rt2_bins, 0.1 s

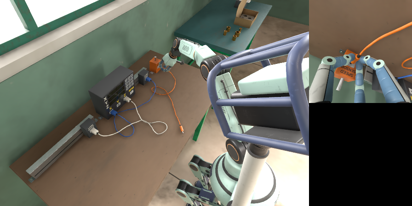R 604 -347 53, 43 1 -90, -2 100 0, 6, tips 0 -23 144, 4 0 145, -6 0 145. Base. Camera 92 557 885, 35 -55 -76, -84 -55 1

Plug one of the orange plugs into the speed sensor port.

0 130 128 128 128 128 128 215 128 128 128 128 128 128 128 128 128 128 128 128
